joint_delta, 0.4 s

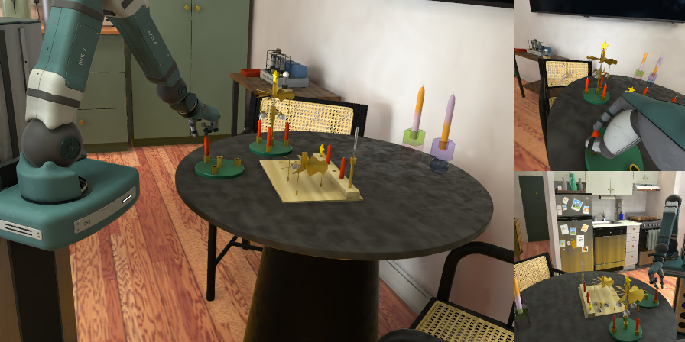R joints -79 14 130 -14 44, 129 520 856, -34 41 -85, 70 71 6, 8, tips 16 29 124, 16 60 124, 7 44 74. Torso joints 478. Base. Camera 781 -767 1296, -32 88 -36, 93 36 5

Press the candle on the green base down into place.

R499536498481501507t500500500i496513503m500500500 T499 B500500500
